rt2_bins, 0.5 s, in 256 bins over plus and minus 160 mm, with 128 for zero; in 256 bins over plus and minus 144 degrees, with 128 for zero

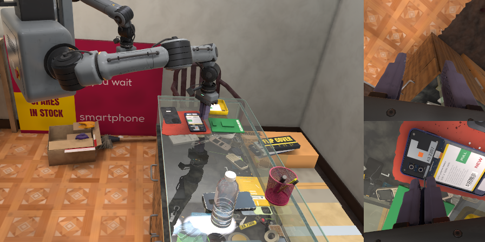R 595 -279 1024, 0 0 -100, -8 100 0, 9. L 474 252 1061, 0 -1 -100, 100 0 0, 50. Base. Camera -258 -1244 1723, 52 69 -50, 82 -56 9

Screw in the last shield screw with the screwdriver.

0 130 126 128 128 128 185 255 128 128 128 128 128 128 119 128 128 128
